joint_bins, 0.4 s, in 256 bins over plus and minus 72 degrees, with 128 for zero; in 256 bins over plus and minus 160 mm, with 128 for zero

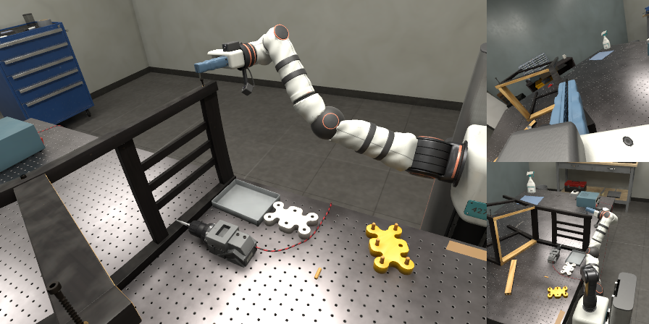R joints 129 66 51 30 -90 -31, 249 -708 374, 91 -41 3, -41 -90 -16, 3. Torso joints 509. Camera 876 -182 627, -68 -47 -56, -51 86 -10

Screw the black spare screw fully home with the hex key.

131 131 125 135 127 123 0 128
